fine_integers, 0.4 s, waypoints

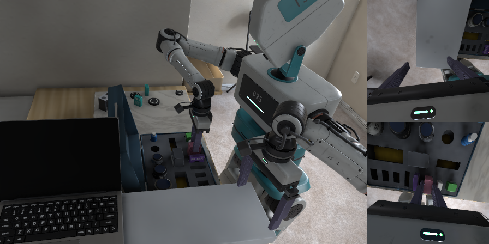R 296 -102 953, -1 0 -100, -21 -98 0, 25. L 350 320 1147, 0 0 -100, 0 -100 0, 128. Base. Camera 770 664 1749, -38 -70 -61, -91 40 10
29554,-10155,95339,31208,-3393,-97,2505,34973,31993,114699,31415,1,2,12800,0,0,0

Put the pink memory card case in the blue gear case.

29551,-10147,94328,31209,-3404,-86,6,34970,31991,114698,31416,2,1,12800,-1,11,2
